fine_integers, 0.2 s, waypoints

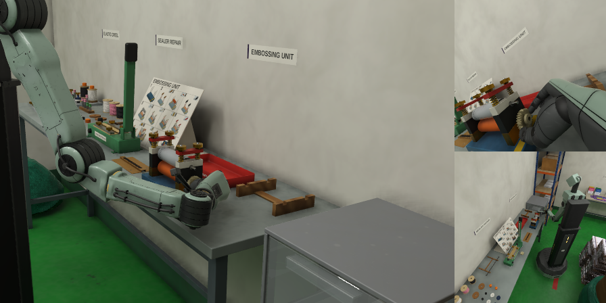R 473 245 64, -75 56 -35, 49 83 27, 22, tips 19 27 149, 20 82 150, 8 53 76, -14 51 68. Base. Camera 1109 -934 534, -40 88 -26, 90 43 3
47265,24521,6415,-3441,-19501,-6131,2178,1887,2691,14871,1992,8223,14980,804,5334,7575,-1376,5090,6760,0,0,0

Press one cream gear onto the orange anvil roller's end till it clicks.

45995,25335,6406,-3455,-19485,-6153,656,2309,6837,13359,2713,4426,13446,804,5334,7675,-1374,5094,6753,-3,0,3
